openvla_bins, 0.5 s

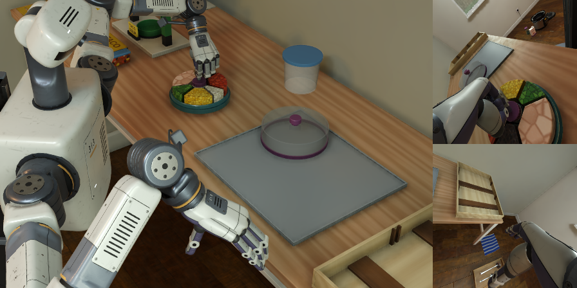R 15 180 1147, 1 80 60, 100 5 -8, 96, tips 15 -12 123, 21 106 124, 4 106 125, -13 107 122, -28 104 102. L -48 -202 2100, 2 81 59, -34 -55 76, 0, tips 21 -44 80, 19 -39 121, 6 -43 74, -10 -40 66, -23 -38 60. Base. Camera 1156, -1 -81 -59

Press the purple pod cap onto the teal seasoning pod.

130 122 131 127 128 128 255 128 128 128 128 128 128 128 128 128 128 128 128 128 128 128 128 126 126 128 128 128 0 128 128 128 127 125 129 128 128 128 128 128 128 128 128 128 128 128 128
